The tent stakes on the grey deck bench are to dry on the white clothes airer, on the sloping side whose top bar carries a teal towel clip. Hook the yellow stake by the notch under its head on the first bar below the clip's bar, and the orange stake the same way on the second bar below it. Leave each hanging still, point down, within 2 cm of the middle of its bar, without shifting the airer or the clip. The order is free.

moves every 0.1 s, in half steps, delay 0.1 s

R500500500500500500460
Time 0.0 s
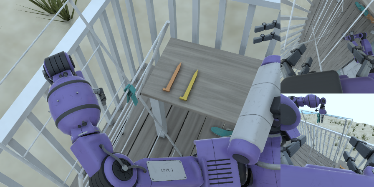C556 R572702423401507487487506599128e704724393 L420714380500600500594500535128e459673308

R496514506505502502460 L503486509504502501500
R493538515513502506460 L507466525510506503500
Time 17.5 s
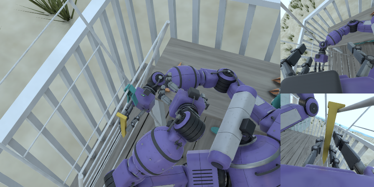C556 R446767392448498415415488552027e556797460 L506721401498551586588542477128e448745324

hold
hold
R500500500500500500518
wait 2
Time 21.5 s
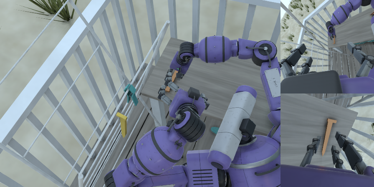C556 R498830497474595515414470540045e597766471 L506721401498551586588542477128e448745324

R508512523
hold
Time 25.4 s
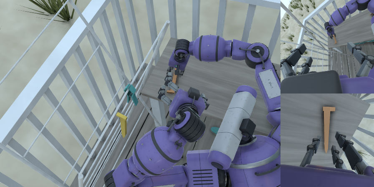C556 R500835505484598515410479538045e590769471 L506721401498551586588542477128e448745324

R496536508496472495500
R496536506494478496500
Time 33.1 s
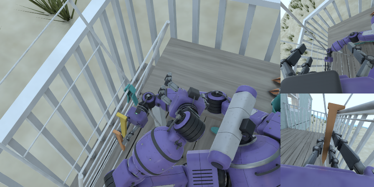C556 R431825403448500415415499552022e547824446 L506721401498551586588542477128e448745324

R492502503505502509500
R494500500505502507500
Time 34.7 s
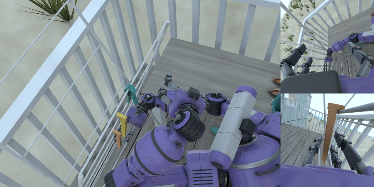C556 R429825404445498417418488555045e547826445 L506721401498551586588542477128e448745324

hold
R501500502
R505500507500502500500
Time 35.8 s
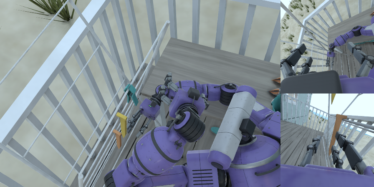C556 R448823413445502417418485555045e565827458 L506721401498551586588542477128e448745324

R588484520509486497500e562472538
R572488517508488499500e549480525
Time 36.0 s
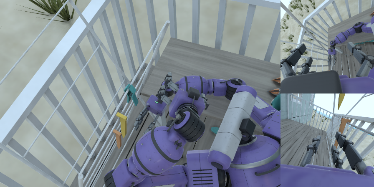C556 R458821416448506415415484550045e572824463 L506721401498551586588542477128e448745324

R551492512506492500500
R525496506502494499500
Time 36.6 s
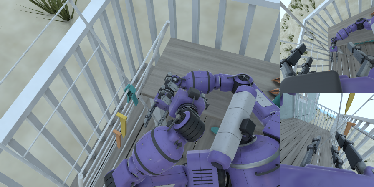C556 R467820418453510412413483545045e581821467 L506721401498551586588542477128e448745324

hold
hold
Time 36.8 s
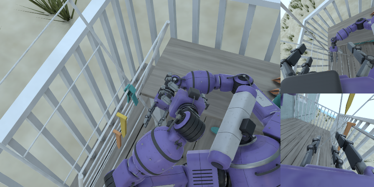C556 R467820418453510412412483545045e581821467 L506721401498551586588542477128e448745324

hold
hold
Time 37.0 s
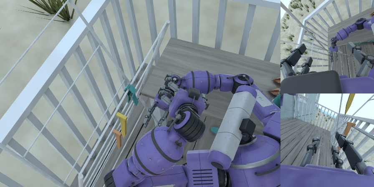C556 R467820418453510412412483545045e580821467 L506721401498551586588542477128e448745324

hold
hold
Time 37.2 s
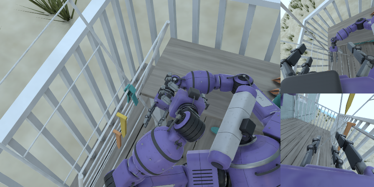C556 R467820418453510412412483545045e580821467 L506721401498551586588542477128e448745324

done
